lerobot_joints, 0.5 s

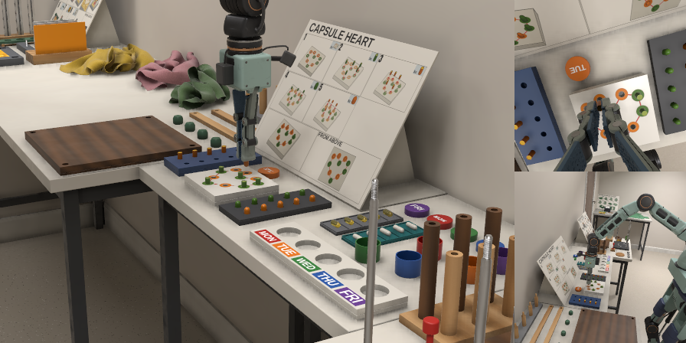R joints 16 57 19 84 -23 43 16, 601 -42 69, 0 0 -100, -8 -100 0, 7. Torso joints 436. Base. Camera -197 -1340 535, 51 80 -32, 84 -54 0
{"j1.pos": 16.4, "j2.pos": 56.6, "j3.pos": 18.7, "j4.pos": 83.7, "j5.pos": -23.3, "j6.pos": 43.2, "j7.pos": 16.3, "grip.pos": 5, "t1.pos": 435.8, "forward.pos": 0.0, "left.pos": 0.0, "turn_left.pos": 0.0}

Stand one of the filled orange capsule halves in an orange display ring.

{"j1.pos": 16.1, "j2.pos": 57.8, "j3.pos": 18.3, "j4.pos": 83.1, "j5.pos": -23.4, "j6.pos": 42.8, "j7.pos": 16.3, "grip.pos": 0, "t1.pos": 435.8, "forward.pos": -0.1, "left.pos": 0.0, "turn_left.pos": 0.0}
